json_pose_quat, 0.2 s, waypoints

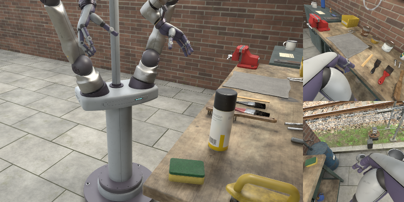R 450 -215 288, 43 53 -73, 36 -84 -40, 106, tips 16 -12 136, 28 115 137, 6 116 138, -18 116 134. L 372 188 214, 72 -13 -68, 5 -97 24, 106, tips 17 12 136, 28 -115 137, 6 -116 138, -18 -116 134. Camera 1382 -500 473, -81 43 -41, 46 89 3
{"right": {"position": [0.450, -0.215, 0.288], "rotation": [0.254, -0.922, -0.122, -0.266], "gripper": 0.106, "thumb": [0.016, -0.012, 0.136], "index": [0.028, 0.115, 0.137], "middle": [0.006, 0.116, 0.138], "ring": [-0.018, 0.116, 0.134]}, "left": {"position": [0.372, 0.188, 0.214], "rotation": [0.102, 0.913, 0.072, 0.389], "gripper": 0.106, "thumb": [0.017, 0.012, 0.136], "index": [0.028, -0.115, 0.137], "middle": [0.006, -0.116, 0.138], "ring": [-0.018, -0.116, 0.134]}}

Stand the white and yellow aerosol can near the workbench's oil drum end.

{"right": {"position": [0.537, -0.192, 0.255], "rotation": [0.290, -0.885, -0.188, -0.313]}, "left": {"position": [0.373, 0.188, 0.214]}}
